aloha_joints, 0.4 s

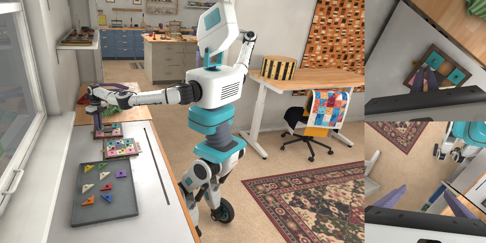R joints -14 136 34 95 -45 96 -152, 390 -326 381, 0 0 -100, 0 100 0, 128. L joints 74 41 -70 42 -105 87 15, 588 449 34, 0 0 -100, 27 -96 0, 11. Torso joints 329. Base. Camera -742 1094 786, 61 -66 -44, -71 -70 5
[1.292, 0.709, -1.222, 0.735, -1.832, 1.526, 0.270, 0.08, -0.242, 2.366, 0.588, 1.664, -0.779, 1.684, -2.661, 1.00, 0.329, 0.000, 0.000, 0.000]

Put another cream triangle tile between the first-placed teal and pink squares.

[1.289, 0.709, -1.222, 0.733, -1.833, 1.522, 0.269, 0.20, -0.242, 2.366, 0.588, 1.664, -0.779, 1.684, -2.661, 1.00, 0.329, 0.000, 0.000, 0.000]
